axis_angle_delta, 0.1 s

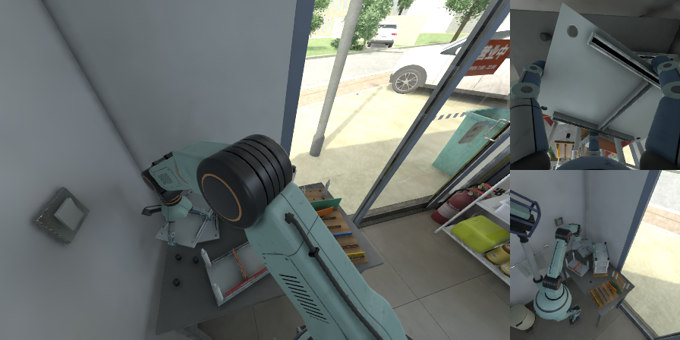R 473 322 172, 1 0 -100, 85 -52 1, 142, tips 0 -79 147, 79 44 141, -82 45 139. Base. Camera 52 184 747, 72 -24 -65, -31 -95 0

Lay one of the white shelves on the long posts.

position: -3.7 -0.1 1.6; rotation: -0.04 0.02 -1.00 10.8; thumb: 0.0 0.8 0.2; index: -2.4 -0.7 0.8; middle: 2.3 -0.6 0.8
